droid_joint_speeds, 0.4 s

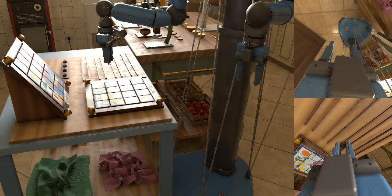R joints 31 -7 111 -1 -104 30, 346 -377 960, 0 -1 -100, -87 -49 1, 20. L joints 3 -41 139 0 -99 -3, 190 223 995, -1 0 -100, 0 -100 0, 56. Torso joints 842. Base. Camera 1085 626 1399, -62 -63 -46, -71 70 -1

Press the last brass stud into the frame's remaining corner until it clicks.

[-0.79, -0.48, 0.39, 0.01, 0.09, 0.81, 1.00, -0.01, 0.00, 0.00, 0.00, 0.00, 0.01, 0.40, 0.000, 0.000, 0.000, 0.000]
